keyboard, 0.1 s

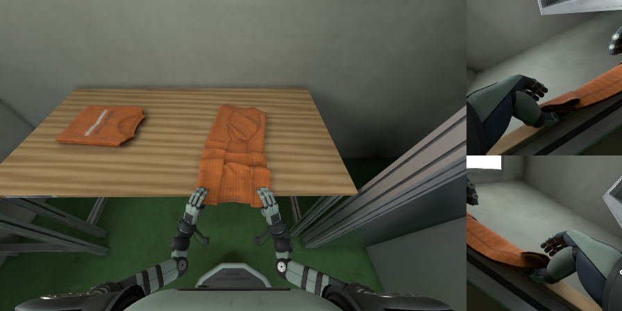R 99 622 288, -42 5 91, -2 -100 4, 49, tips 12 9 104, 18 70 105, 3 70 105, -10 71 103. L -104 623 287, 48 3 88, 0 100 -4, 47, tips 12 -10 104, 17 -70 105, 3 -70 106, -11 -71 103. Base. Head 0 52. Camera 631, 0 79 61, 100 0 0

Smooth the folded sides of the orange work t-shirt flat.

R> s1 x16 thumb -1 -1 1 L> s1 x16
